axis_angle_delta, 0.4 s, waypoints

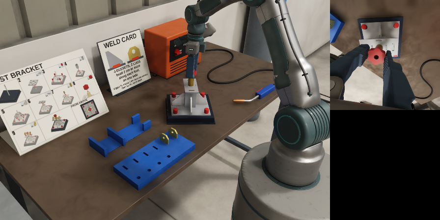R 619 -20 1012, 0 1 -100, 68 -73 -1, 39. Base. Camera -409 708 1640, 72 -42 -55, -49 -87 1

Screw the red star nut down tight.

position: -0.1 -0.1 0.1; rotation: -0.25 -0.05 -0.97 2.9; gripper: 5.2
base: 0.0 0.0 0.0
